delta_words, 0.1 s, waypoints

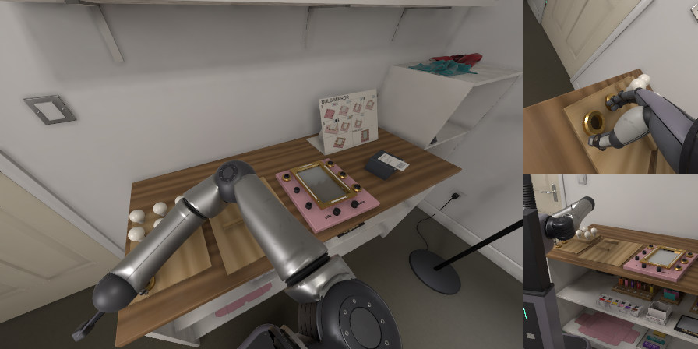R -340 553 157, 0 100 0, -67 0 74, 58, tips 13 4 105, 20 75 106, 5 75 106, -8 33 55. Base. Head -40 43. Camera 600, 0 68 73, 100 0 0

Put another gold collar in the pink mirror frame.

R down 3 tipaway 0 open 1t500500500i500500500m500500500r500500499 B500500500 E501500
